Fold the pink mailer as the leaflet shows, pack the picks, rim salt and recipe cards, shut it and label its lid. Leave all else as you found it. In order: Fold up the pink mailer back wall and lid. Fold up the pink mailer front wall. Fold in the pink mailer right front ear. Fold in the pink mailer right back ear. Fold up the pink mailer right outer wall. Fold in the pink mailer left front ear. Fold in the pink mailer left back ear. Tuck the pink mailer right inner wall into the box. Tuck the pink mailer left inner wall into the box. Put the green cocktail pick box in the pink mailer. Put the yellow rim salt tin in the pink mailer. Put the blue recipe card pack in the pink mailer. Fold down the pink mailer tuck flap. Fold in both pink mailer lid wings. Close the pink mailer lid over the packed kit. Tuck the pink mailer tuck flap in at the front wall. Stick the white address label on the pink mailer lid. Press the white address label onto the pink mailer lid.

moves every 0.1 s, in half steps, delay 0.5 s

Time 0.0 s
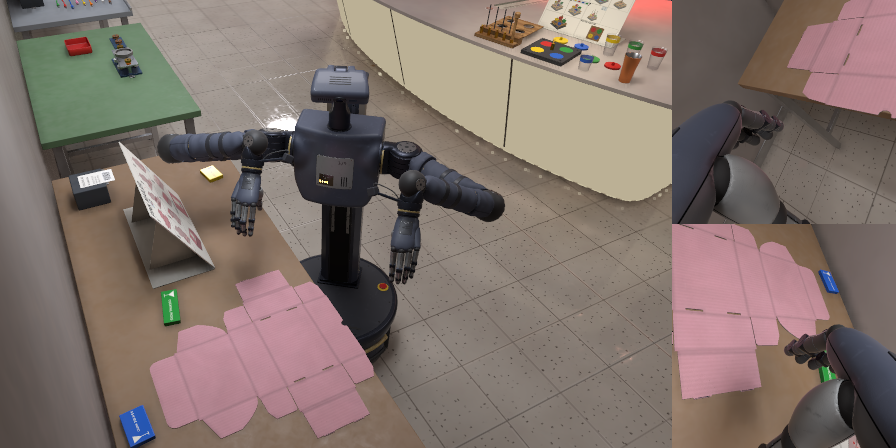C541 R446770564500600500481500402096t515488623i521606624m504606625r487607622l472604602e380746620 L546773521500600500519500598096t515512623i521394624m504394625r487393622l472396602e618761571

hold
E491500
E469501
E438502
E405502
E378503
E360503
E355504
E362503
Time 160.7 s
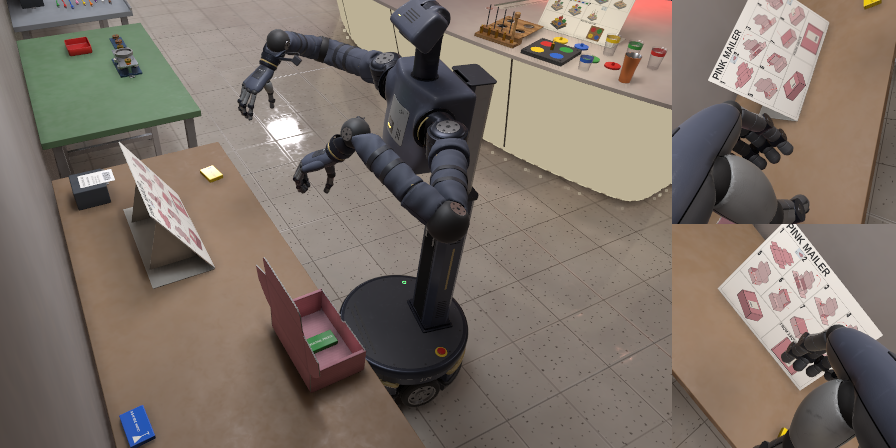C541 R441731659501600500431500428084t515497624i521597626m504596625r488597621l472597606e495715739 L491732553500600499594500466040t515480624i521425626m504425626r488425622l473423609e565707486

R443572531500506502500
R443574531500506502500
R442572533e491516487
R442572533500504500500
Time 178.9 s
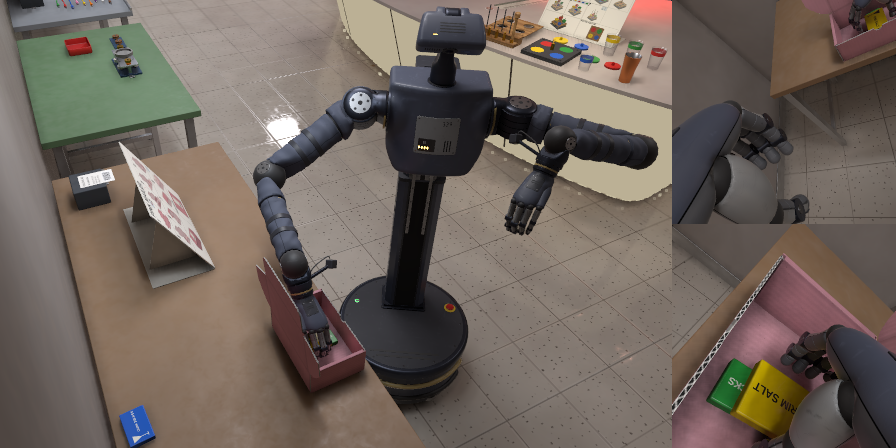C541 R492809486500600500547500412078t515500625i521593625m504593625r488593622l473594608e457742580 L618732517501600500566500576040t515480624i521425626m504425626r488425622l473423609e706707562

R505410507
R512410513
R519412524
R524412531
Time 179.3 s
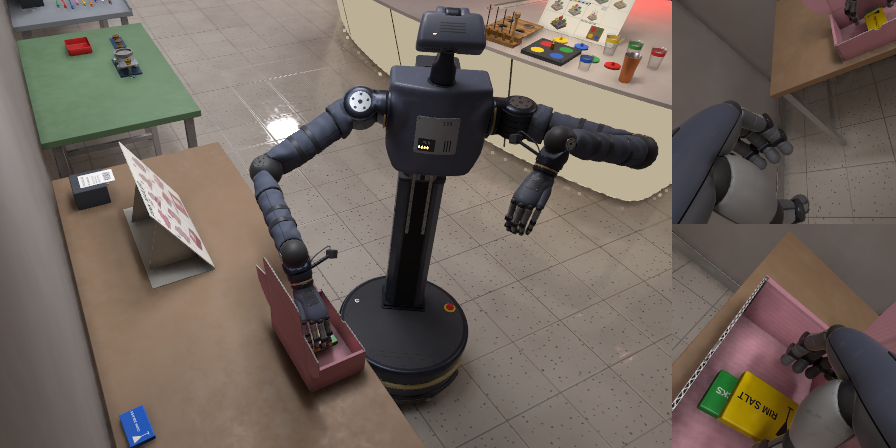C541 R492798486499600500547500411078t515500625i521593625m504593625r488593622l473595607e455738581 L618732517501600500566500575040t515480624i521425626m504425626r488425622l473423609e706707562

R524412535
R526412535e487464508
R526412535
R526412535
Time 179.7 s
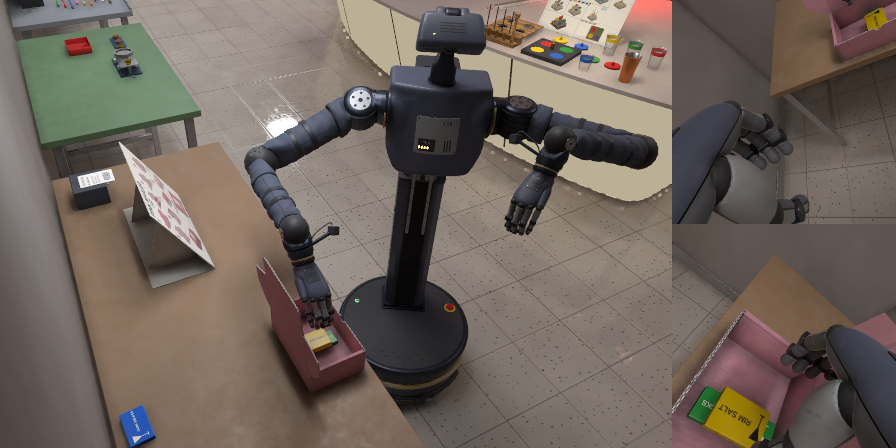C541 R494776488499600500547500411078t515500625i521593625m504593625r488593622l473595607e451730582 L618732517501600500566500576040t515480624i521425626m504425626r488425622l473423609e706707562

R524414535502498498500
R526414535
R531420543
R538434552
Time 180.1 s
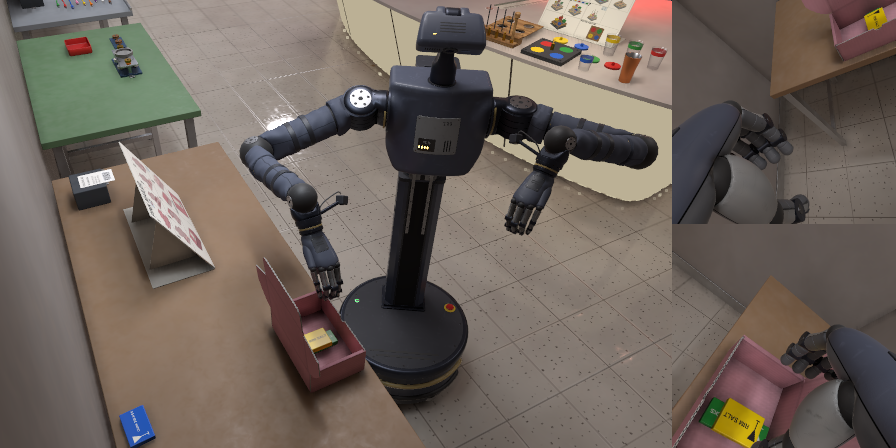C541 R499757496499600499547500411078t515500625i521593625m504593625r488593622l473595607e448723584 L618732517501600500566500575040t515480624i521425626m504425626r488425622l473423609e706707562

R546462563500498500500
R553486572
R558498578
R553500574502498500500
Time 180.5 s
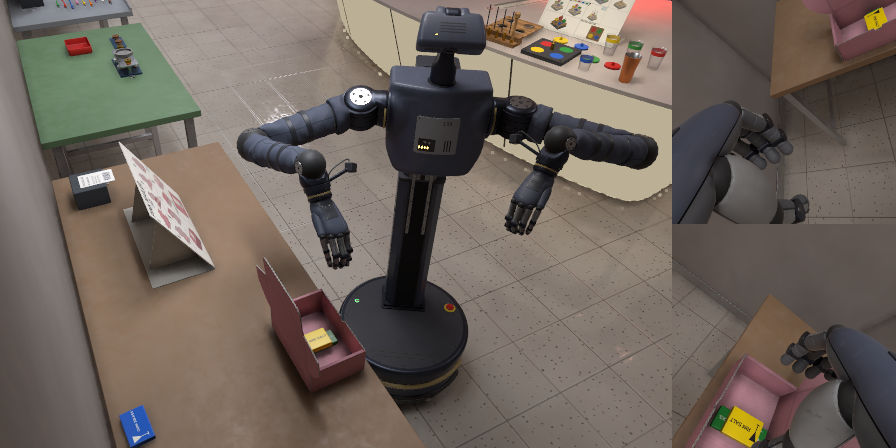C541 R505738503500600500547500412078t515500625i521593625m504593625r488593622l473595607e447717583 L618732517501600500566500576040t515480624i521425626m504425626r488425622l473423609e706707562

R534502546
hold
R500500500
hold
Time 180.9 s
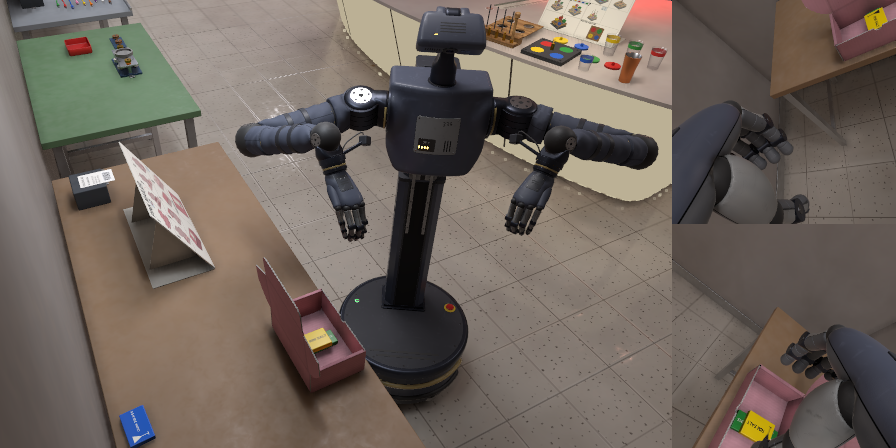C541 R515731518500600499548499412078t515500625i521593625m504593625r488593622l473595607e446715585 L618732517501600500566500575040t515480624i521425626m504425626r488425622l473423609e706707562

R500500500
B505500500
B514500499
B525500497
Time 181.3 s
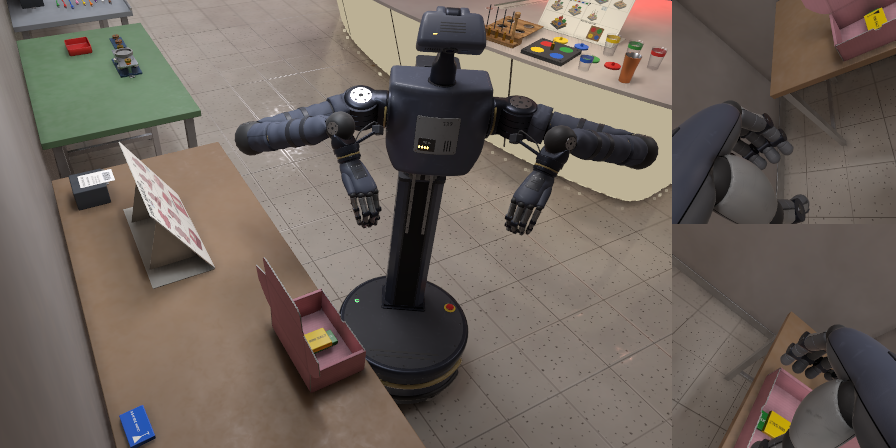C541 R521731526500600500549500413078t515501625i521593625m504593625r488593622l473595607e446715585 L618732517501600500566500575040t515480624i521425626m504425626r488425622l473423609e706707562

B535500496
B544500495
B551500494
B558500492
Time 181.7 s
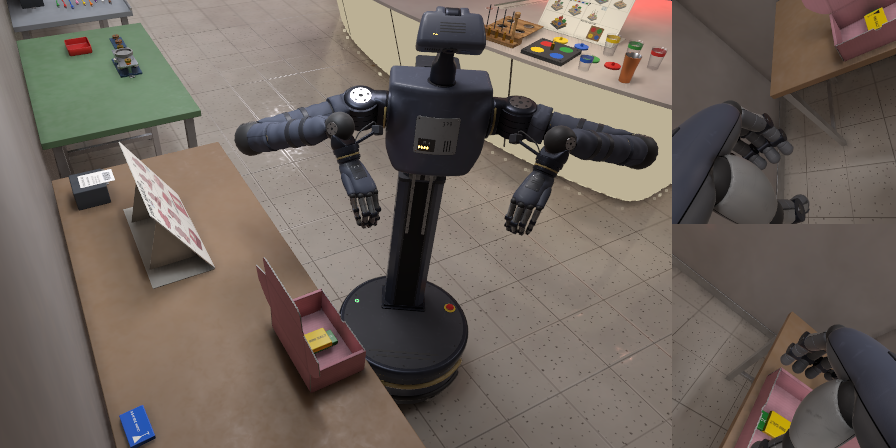C541 R521731526500600500549500413078t515500625i521593625m504593625r488593622l473595607e446715583 L618731517501600499566500575040t515480624i521425626m504425626r488425622l473423609e706707559

B563499492
B566499492
B568499493
B569500493
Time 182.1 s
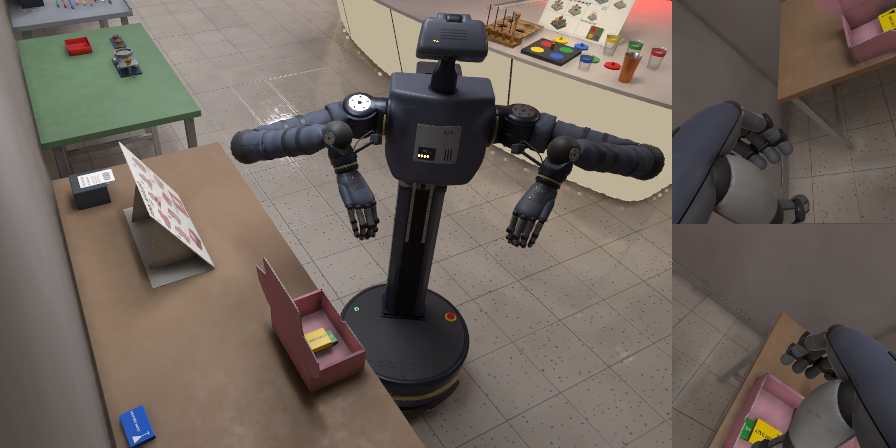C541 R518731509500600500548500412078t515501625i521593625m504593625r488593622l473595607e443715567 L614732499501600500566500575040t515480624i521425626m504425626r488425622l473423609e703707540

B567500493
B564499492
B560499492
B554500495
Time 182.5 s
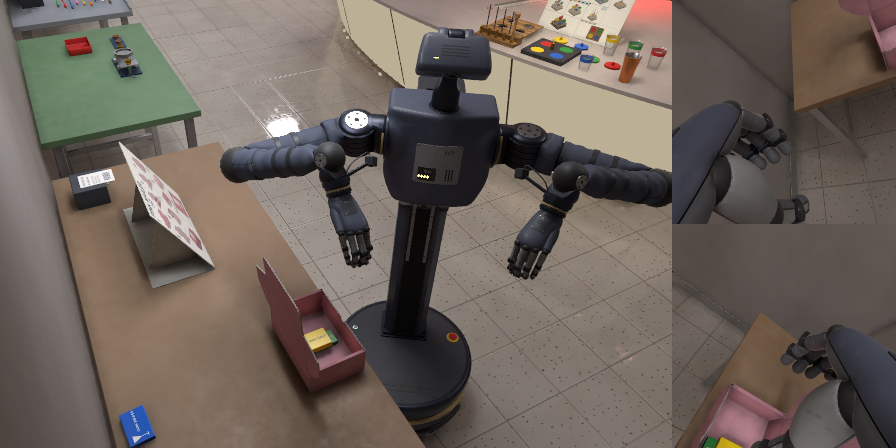C541 R512731484500600500545500411078t515501625i521593625m504593625r488593622l473595607e439715542 L608732471501600500568500573040t515480624i521425626m504425626r488425622l473423609e697707509

B546500497
B537500496
B528500496
B518500498
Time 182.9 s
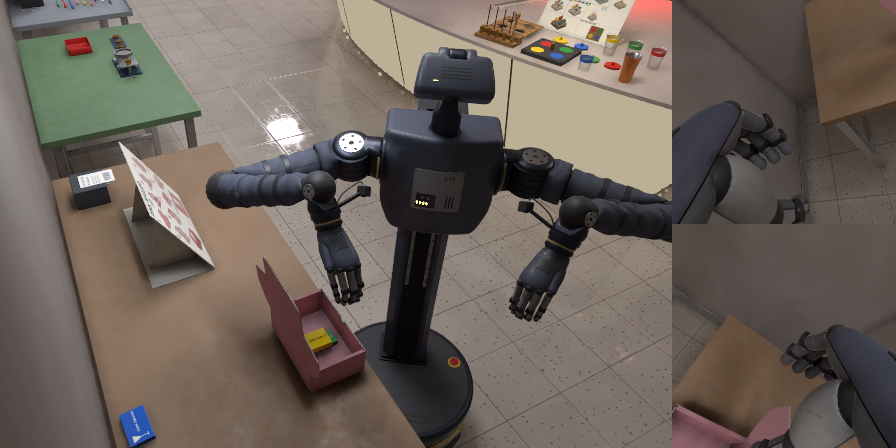C541 R506731457500600500543500410078t515500625i521593625m504593625r488593622l473595607e434715518 L601732442500600500570500571040t515480624i521425626m504425626r488425622l473423609e691707478

hold
hold
hold
R501498504
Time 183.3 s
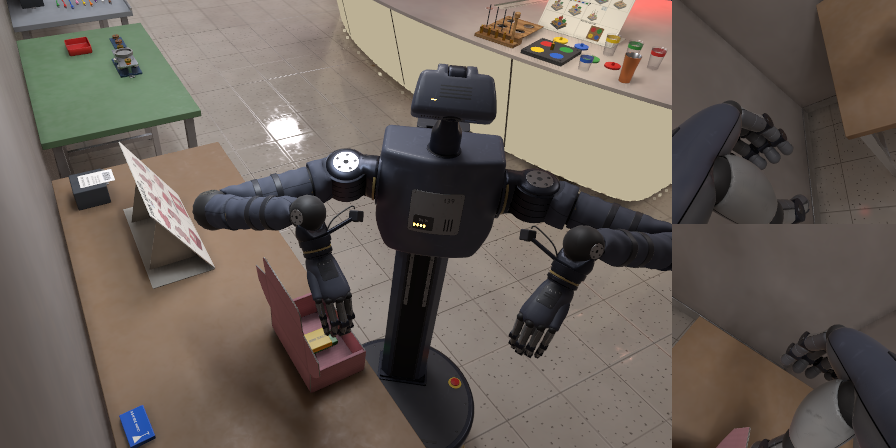C541 R501732438500600501542501409078t515501625i521593625m504593625r488593622l473595607e430715503 L597732423501600500571499571040t515480624i521425626m504425626r488425622l473423609e688707460

hold
hold
hold
hold
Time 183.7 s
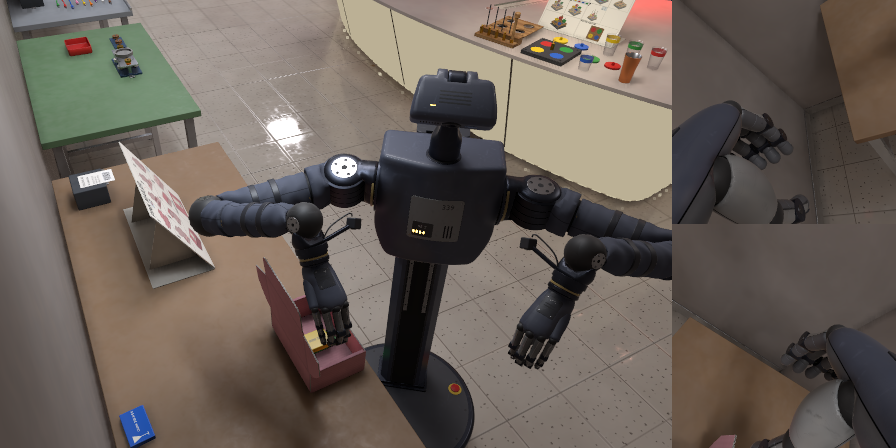C541 R501731436500600500542500409078t515500625i521593625m504593625r488593622l473595607e430715501 L596732420501600500571500570040t515480624i521425626m504425626r488425622l473423609e687707458

R464504485498500502500t500496500i500504500m500504500r499504500l499503499
R426510465497498507500t500488499i500512499m500512500r500511500l499508496
R410512456495498507500t500481495i500519495m500520496r500518496l499516490
R410512458495498507500t500482493i500517493m501517495r500516495l500514491
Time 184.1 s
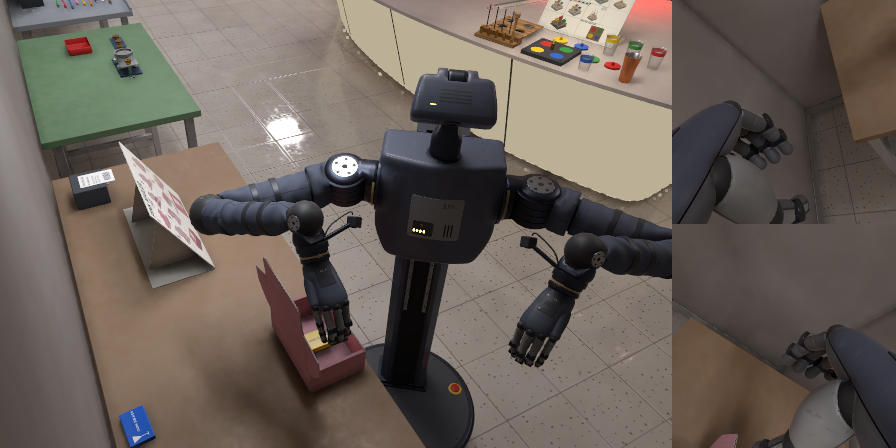C541 R500731436500600500542500409078t515500625i521593625m504593625r488593622l473595607e430715501 L596732420501600500571500570040t515480624i521425626m504425626r488425622l473423609e687707458

R411512460495498507500m501511495r500512495
R413512460496498509500t500496497m500505497l500506496
R414512458496498509500
R414512458496498509500l499504497
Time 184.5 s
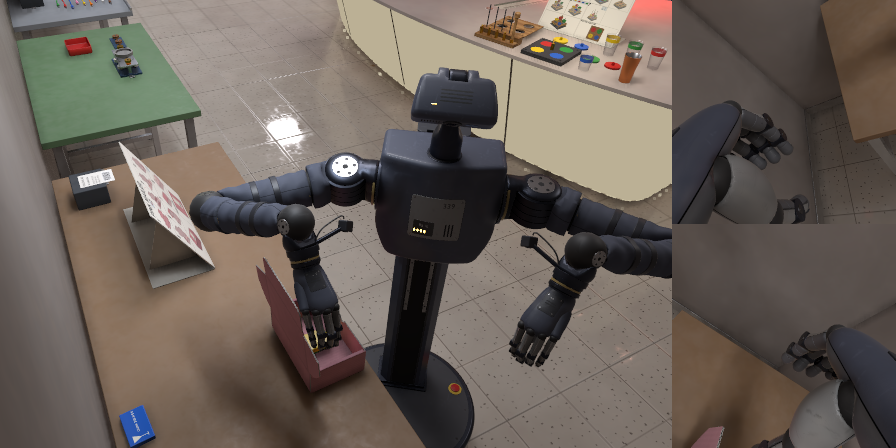C541 R491733432497600499543500410094t515492624i521602625m503601626r488601622l472599605e428715507 L596732420500600500571500570040t515480624i521425626m504425626r488425622l473423609e687707458

R412512458495498507500
R413512460495498507500
R413512460496498509500
R413514462496498509500
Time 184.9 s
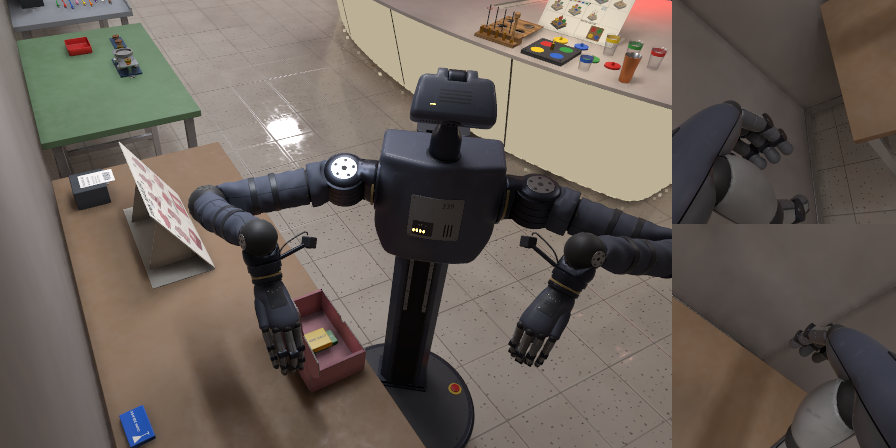C541 R474735423493600496544500410096t515478619i521615619m504615620r488615616l473610599e428715510 L596732420501600500571500570040t515480624i521425626m504425626r488425622l473423609e687707458

R413522474496498509500
R413534491495498507500
R417544512495500507500e494496530
R422550527495500507500
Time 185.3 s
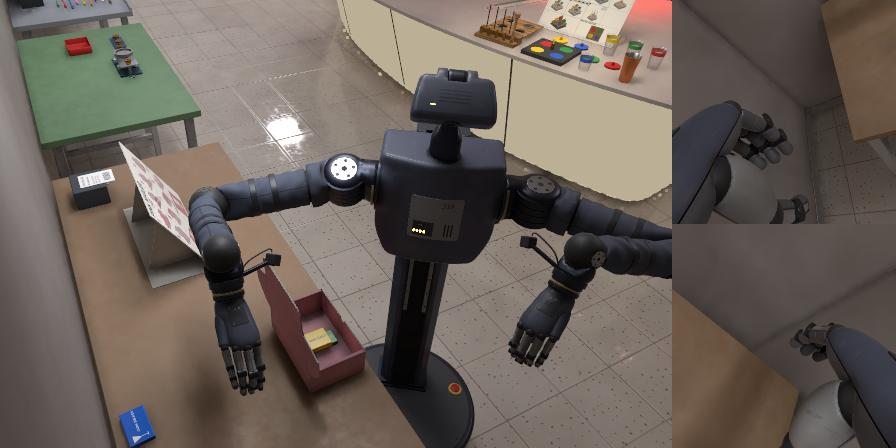C541 R452738413487599493546500411096t515479618i521615618m504616620r488616616l472613596e428716509 L596732420501600500571500570040t515480624i521425626m504425626r488425622l473423609e687707458

R425554533497498507500
R427554533497498507500
R427554533497498507500
R427556533497498507500
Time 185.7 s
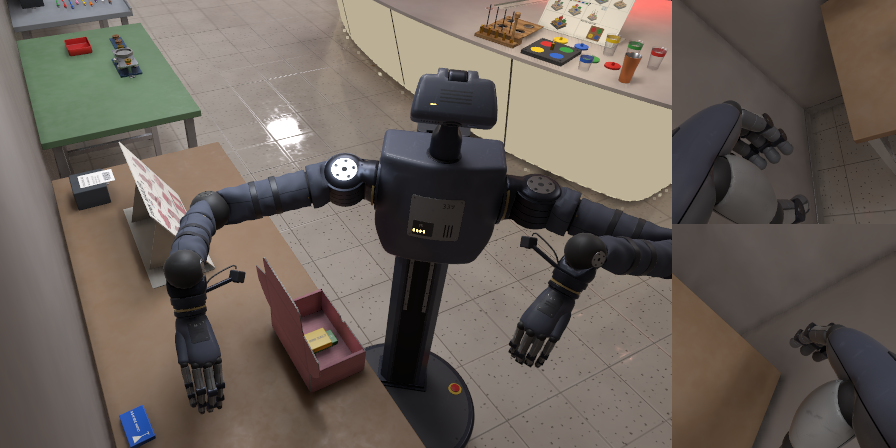C541 R433744408482598490547499412096t515479618i521615618m504616620r488616616l472613596e428717510 L596732420501600500571500570040t515480624i521425626m504425626r488425622l473423609e687707458

R427556533497498507500
R425556535497498507500
R427556535497500505500
R431556532497500505500
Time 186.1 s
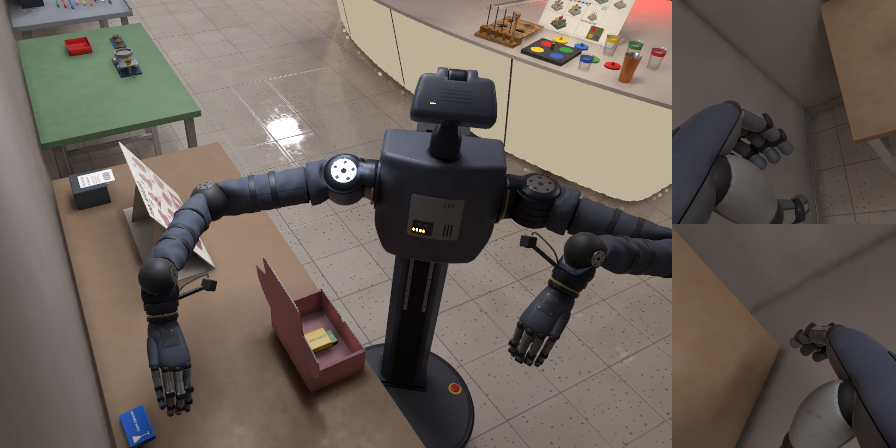C541 R418754414478597487548500412096t515479618i521615618m504616620r488616616l472613596e427717517 L596732420501600500571500570040t515480624i521425626m504425626r488425622l473423609e687707458

R443562523497498505500
R460570516499498504500
R479576508
R493576503e508524488
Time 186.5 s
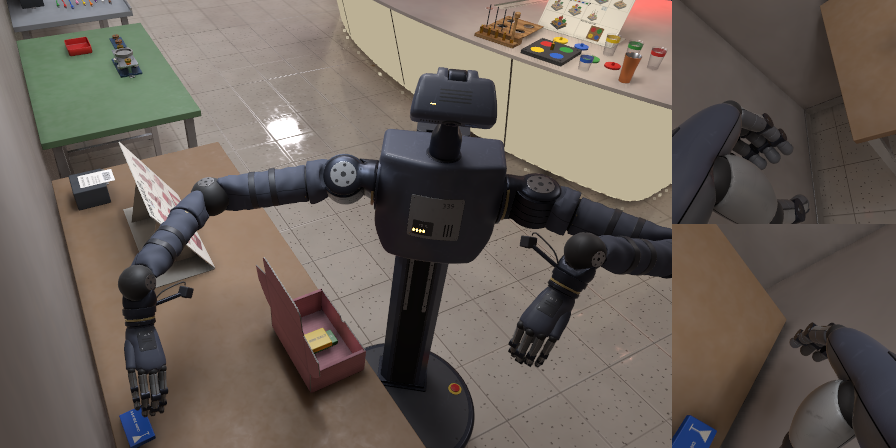C541 R400768422473595485550500413096t515479618i521615618m504616620r488616616l472613596e427718522 L596732420501600500571500570040t515480624i521425626m504425626r488425622l473423609e687707458

R500576502
R500570500
R500546500
hold
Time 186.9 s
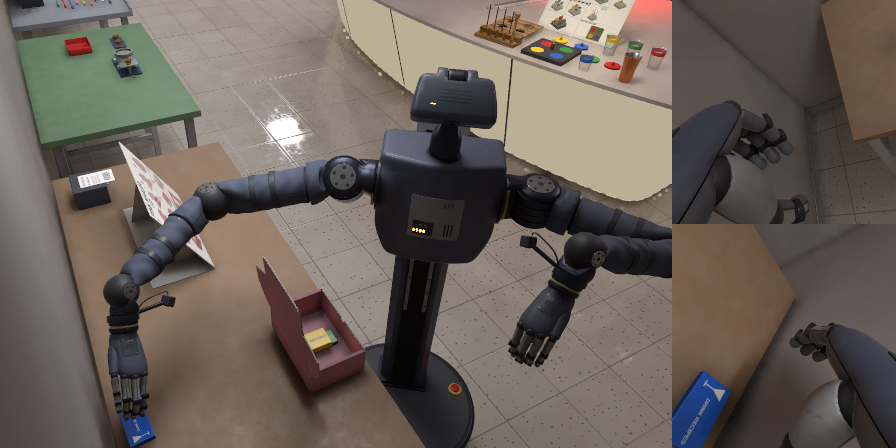C541 R389782427471594483550500414096t515479618i521615618m504616620r488616616l472613596e428723520 L596732420501600500571500570040t515480624i521425626m504425626r488425622l473423609e687707458

hold
R502498502
R500502502
R498522500
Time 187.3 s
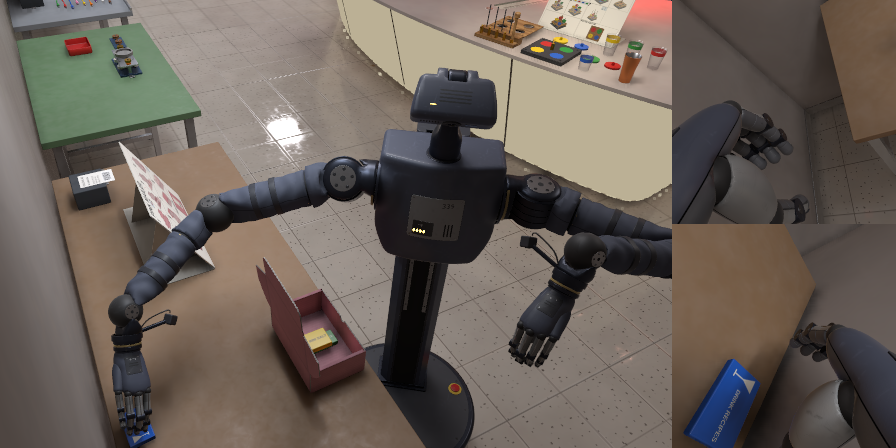C541 R389798427471594483550500414096t515479618i521615618m504616620r488616616l472613596e430729517 L596732420501600500571500570040t515480624i521425626m504425626r488425622l473423609e687707458

R498540500
R498546502
R498540502
R500532500
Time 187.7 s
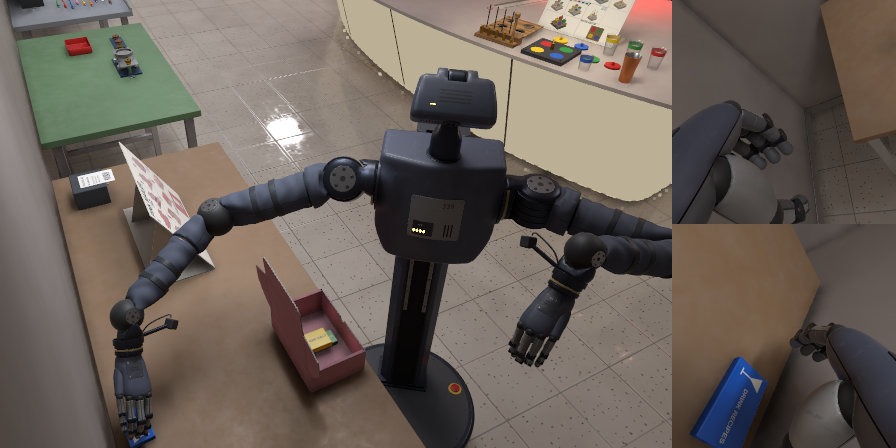C541 R389798427470594483550500414096t515479618i521615618m504616620r488616616l472613596e430729517 L596732420501600500571500570040t515480624i521425626m504425626r488425622l473423609e687707458

R500528500
R500526500
R500526502
R500516500
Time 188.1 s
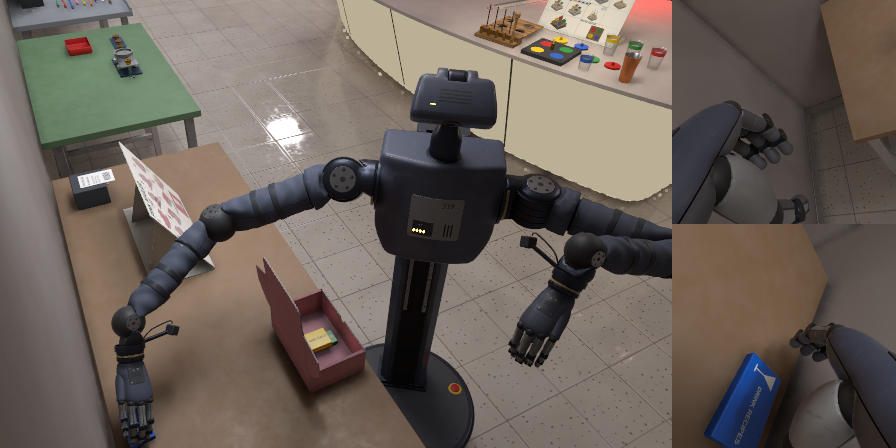C541 R388806427471594483550500414096t515479618i521615618m504616620r488616616l472613596e432735514 L596732420501600500571500570040t515480624i521425626m504425626r488425622l473423609e687707458

hold
R500498500
Rt500504502i500497502m500496502r500496503l500496503
R500498500500498500500t500512506i500489506m500488506r500488505l500489507
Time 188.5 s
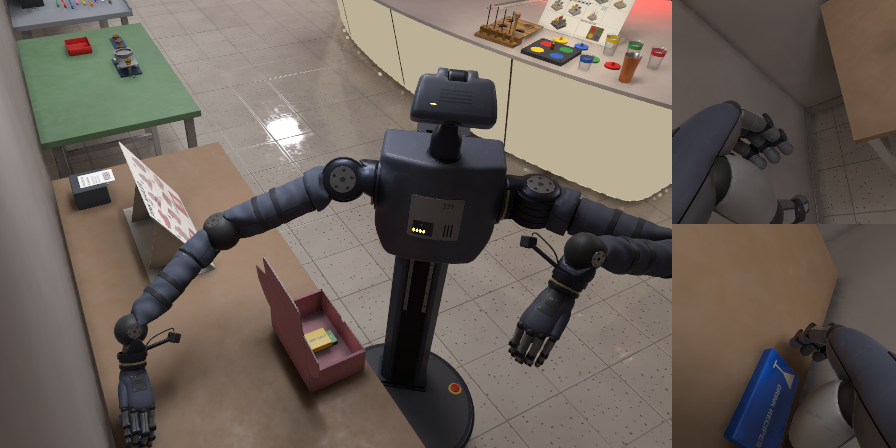C541 R388812427471594483550500414096t515479618i521615618m504616620r488616616l472613596e434738511 L596732420501600500571500570040t515480624i521425626m504425626r488425622l473423609e687707458

Rt500511506i500489506r500488505l500490507
R500500500t500509505i500489505m500489504r500489503l500491506
Rt500509502i500490502m500490501r500492501l501494504
Rt500504501i500499500m500495500r500496500l501496502
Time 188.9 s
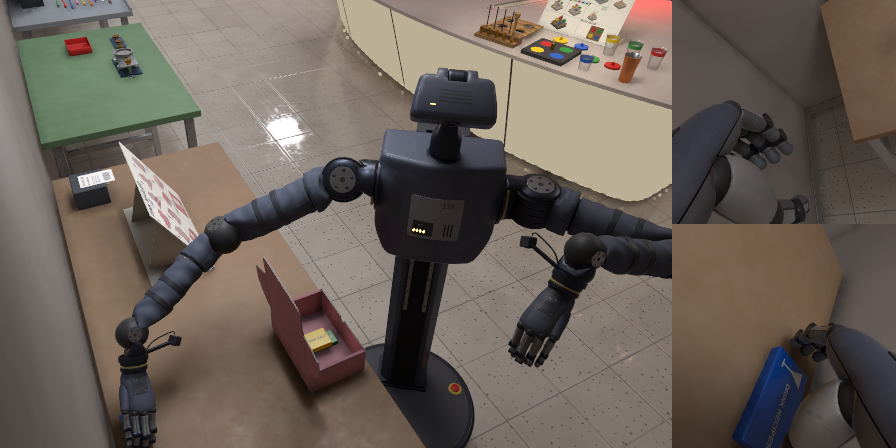C541 R388814427471594483550500414096t515479618i521615618m504616620r488616616l472613596e434739511 L596732420501600500571500570040t515480624i521425626m504425626r488425622l473423609e687707458

Rt500510503i500497501m500496500r500495500l500496502
Rt500517504i500495502m500495500
Rt500518504i500491503
Rm500492500r500498500
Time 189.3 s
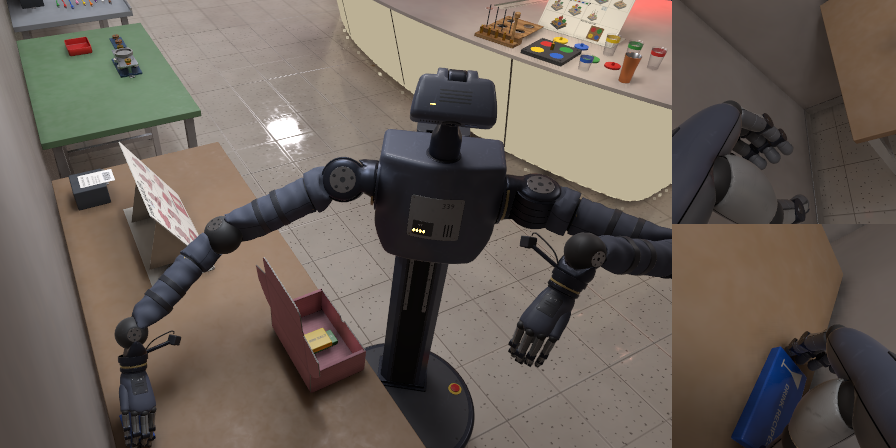C541 R388814427471594483551500414096t515490624i521603625m504603626r488602622l472602604e434739511 L596732420501600500571500570040t515480624i521425626m504425626r488425622l473423609e687707458

R500498500i500490502
R500486500
R500470500
R498448500
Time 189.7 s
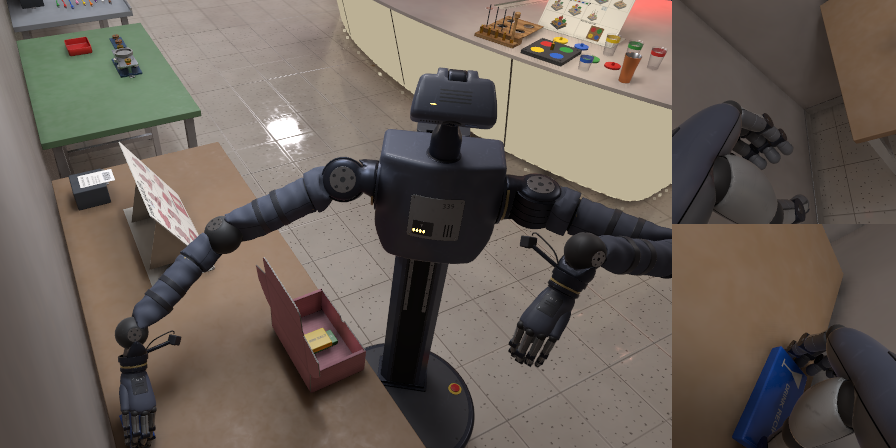C541 R388814427471594483551500414093t515494625i521602625m504601625r488597622l472597606e434739511 L596732420501600500571500570040t515480624i521425626m504425626r488425622l473423609e687707458

R500432500e483456528
R500418500e481448528
R502412502
R500410500
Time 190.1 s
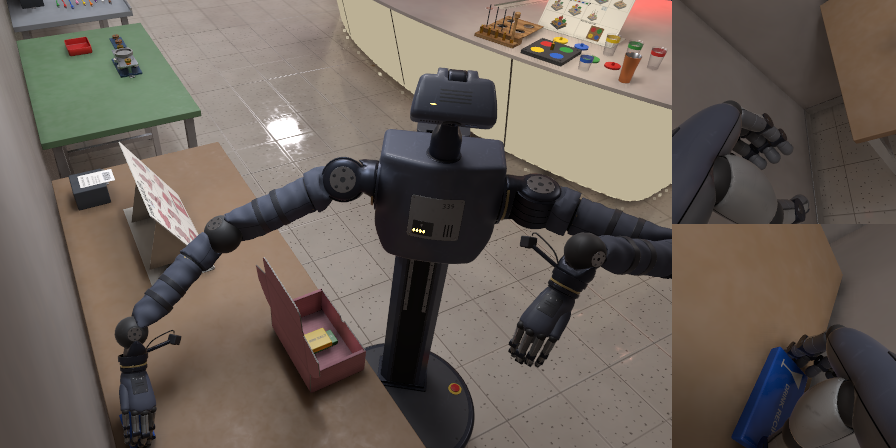C541 R388812427471594483551500414092t515493625i521601626m504600625r488595621l472597606e433737512 L596732420501600500571500570040t515480624i521425626m504425626r488425622l473423609e687707458

R500410500
R507410497
R517412493
R540422484502502498500
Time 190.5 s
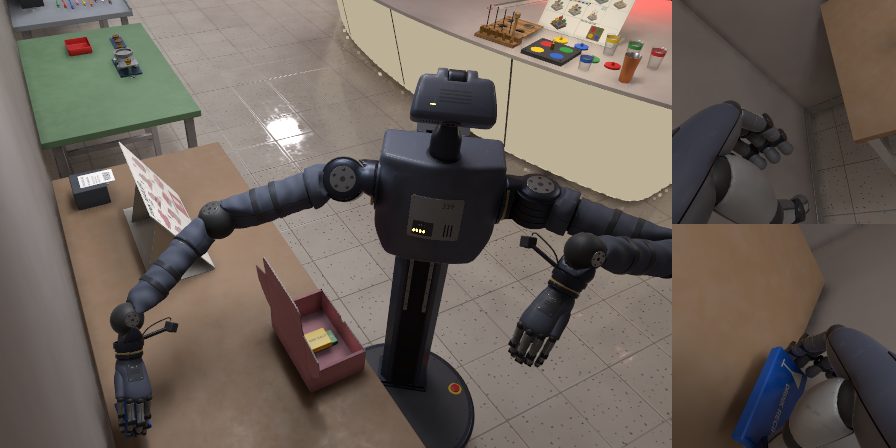C541 R388796427470594483551500414092t515493625i521601626m504600625r488595622l472597606e429727518 L596732420501600500571500570040t515480624i521425626m504425626r488425622l473423609e687707458

R560432474503502495500
R573442467503502493500
R577446465503502493500
R579448464503502493500
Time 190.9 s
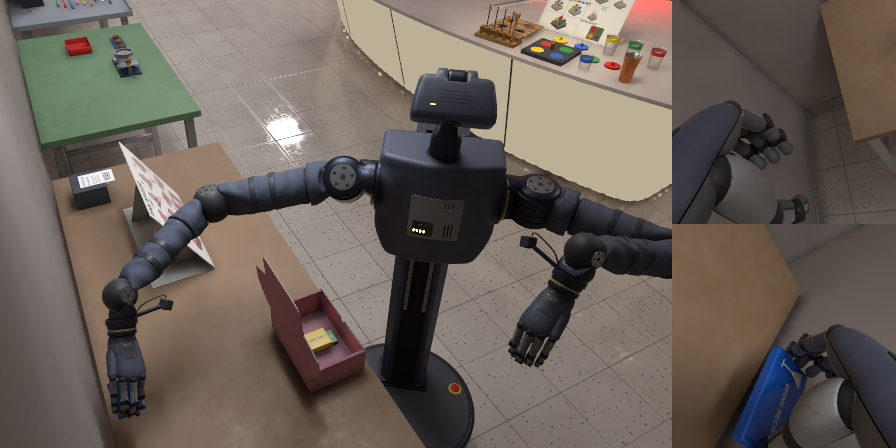C541 R389777427471594483551500414092t515493625i521601626m504600625r488595622l472597606e427719522 L596732420501600500571500570040t515480624i521425626m504425626r488425622l473423609e687707458

R579446466503502493500
R579446466503502493500
R579446464503502493500e503498465
R579448464503502493500
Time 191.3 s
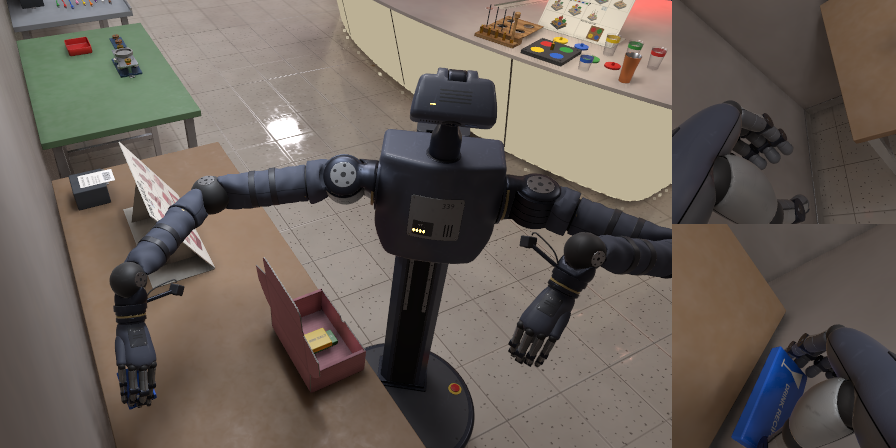C541 R402763421473595485550500413092t515493625i521601626m504600625r488595622l472597606e427717522 L596732420501600500571500570040t515480624i521425626m504425626r488425622l473423609e687707458

R579448468503500493500
R584454480503500493500
R589460495502502491500
R591470517502502491500
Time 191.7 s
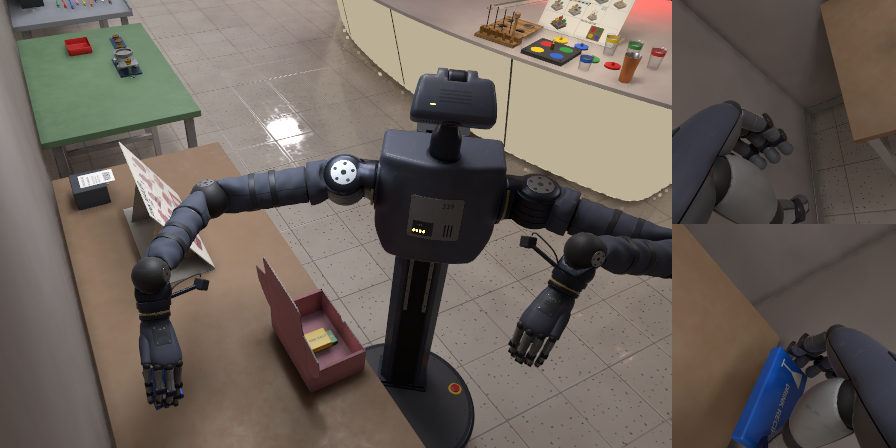C541 R420752414478597488548500412092t515493625i521601626m504600625r488595622l472597606e427717515 L596732420501600500571500570040t515480624i521425626m504425626r488425622l473423609e687707458

R590480533505502493500
R588486542505502493500
R588488544504502491500
R588488544504502491500
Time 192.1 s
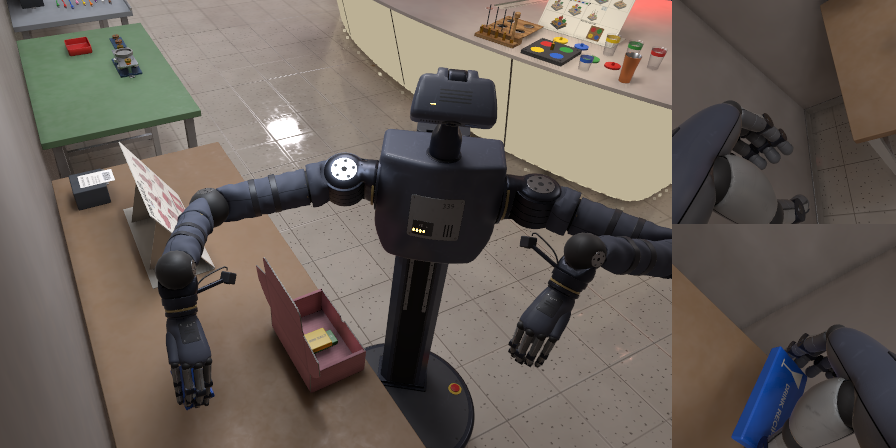C541 R437741408482598490547500412092t515493625i521601626m504600625r488595622l472597606e428717508 L596732420501600500571500570040t515480624i521425626m504425626r488425622l473423609e687707458

R590488542504502491500
R590488542504502491500e501492494
R590486542504502491500t501515503i499493502m500492501e502494487
R590486542505502493500e501496484
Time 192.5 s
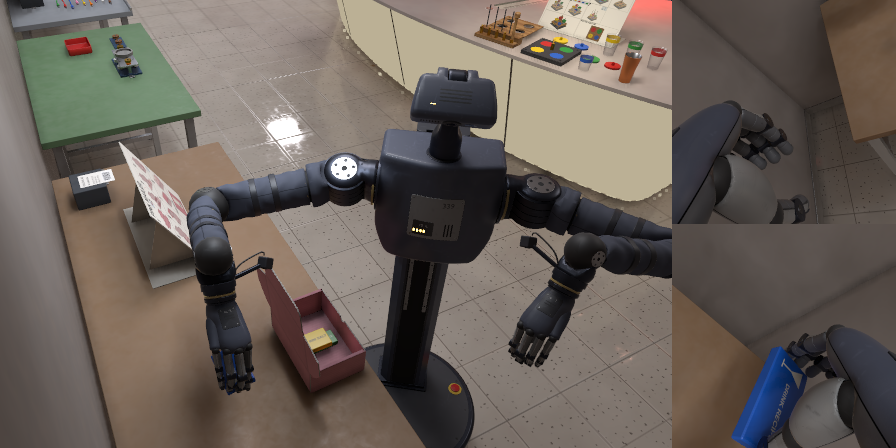C541 R457737416487599493546499411092t515493625i521601626m504600625r488595622l472597606e428716511 L596732420501600500571500570040t515480624i521425626m504425626r488425622l473423609e687707458

R590486542504502491500e505498475
R588488542504502491500
R583488539505502493500
R552492525
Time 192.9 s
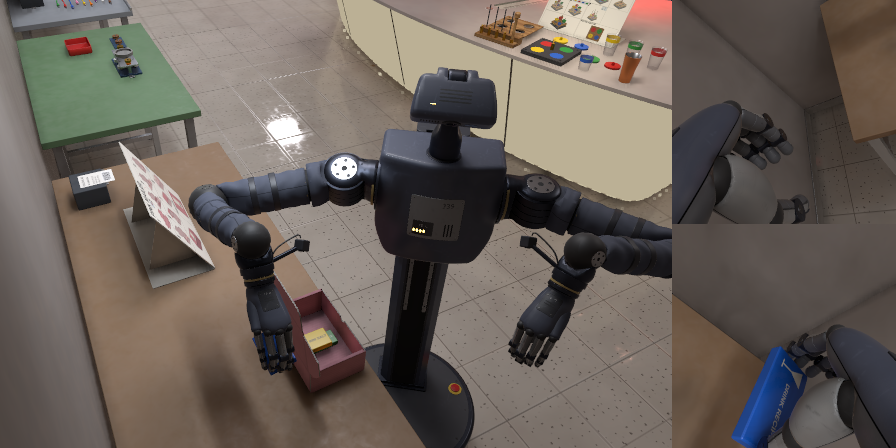C541 R477735425493600496544499410092t515493625i521601626m504600625r488595622l472597606e428715510 L596732420501600500571500570040t515480624i521425626m504425626r488425622l473423609e687707458

Rt499515502i500491502
R500500502500500498500
R498500500
hold
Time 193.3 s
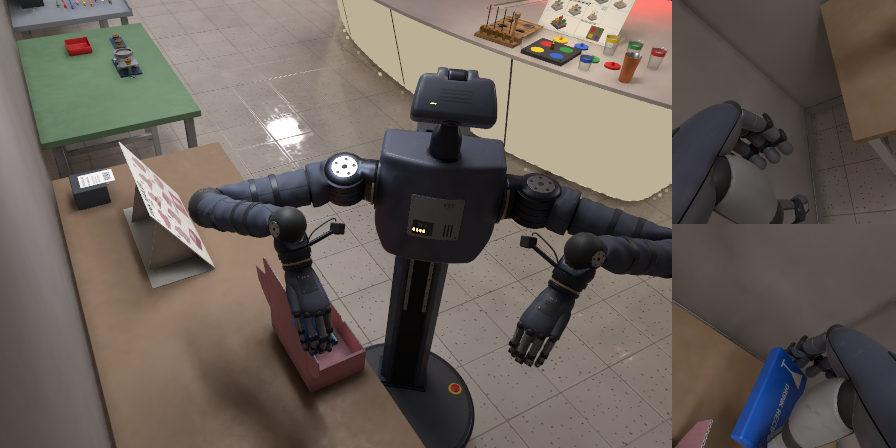C541 R496732435499600499542500409093t516493625i520602626m503600626r488595622l472597606e429715503 L596732420501600500571500570040t515480624i521425626m504425626r488425622l473423609e687707458

hold
B500500496
B500500488
B500500478
